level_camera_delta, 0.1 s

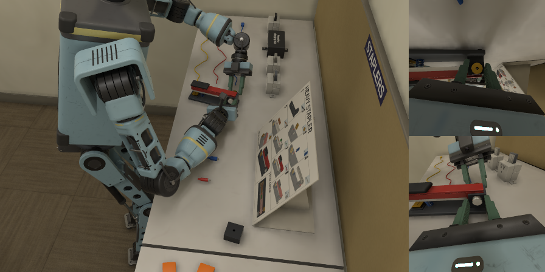R 101 1041 1198, 34 26 90, 94 -17 -30, 34. L 127 1042 1265, -13 65 -75, 91 -23 -36, 34. Base. Camera 1087, 0 72 70, 100 0 0

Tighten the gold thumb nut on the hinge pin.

R501498501485488458500 L501499500508500520500 B500500500
